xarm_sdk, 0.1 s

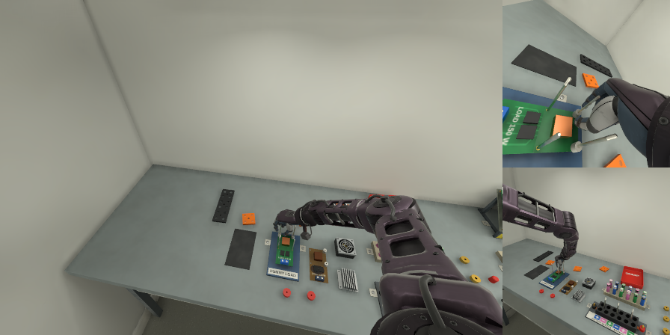R 490 -320 46, 1 13 -99, 85 52 7, 10, tips 13 23 105, 13 55 105, 6 36 60, -8 34 55, -18 34 47. Base. Camera 128 -38 758, 69 -30 -66, -41 -91 0
arm.set_servo_cartesian([489.9, -320.0, 46.2, 175.9, -6.0, 121.6])
arm.set_gripper_position(105)
arm.move_thumb(12.9, 23.2, 104.6)
arm.move_index(13.3, 55.3, 105.5)
arm.move_middle(5.7, 36.1, 60.3)
arm.move_ring(-8.5, 33.7, 54.6)
arm.move_little(-18.4, 33.7, 47.3)
base.move(0.0, 0.0, 0.0)

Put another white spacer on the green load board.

arm.set_servo_cartesian([490.1, -319.7, 47.5, 176.0, -6.0, 121.6])
arm.set_gripper_position(106)
arm.move_thumb(13.0, 22.2, 104.7)
arm.move_index(12.3, 55.3, 105.5)
arm.move_middle(5.7, 35.9, 61.9)
arm.move_ring(-8.5, 33.9, 55.1)
arm.move_little(-18.3, 33.7, 47.6)
base.move(-0.1, 0.0, 0.0)
